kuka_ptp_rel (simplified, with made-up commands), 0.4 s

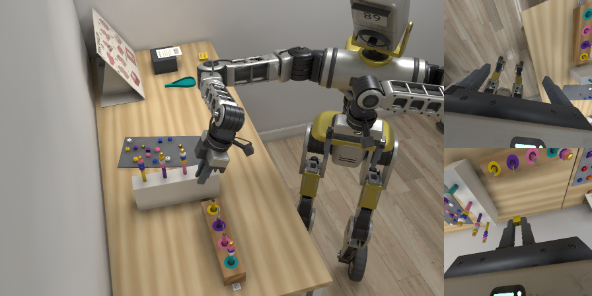R joints 96 58 -82 88 69 -103 85, 514 -408 277, 19 -35 -92, 87 50 -1, 14. L joints 115 7 -89 82 -66 97 -103, 402 -33 339, 0 0 -100, 0 -100 0, 110. Torso joints 474. Base. Camera 1224 -125 1113, -69 -21 -69, -28 96 -2

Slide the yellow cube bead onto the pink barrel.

R: PTP_REL {A1 -6.54, A2 -9.80, A3 -1.37, A4 -3.93, A5 -3.91, A6 5.73, A7 4.04}
R: GRIP(10.0)
L: PTP_REL {A1 0.02, A2 -0.02, A3 0.00, A4 0.09, A5 0.00, A6 -0.03, A7 0.11}
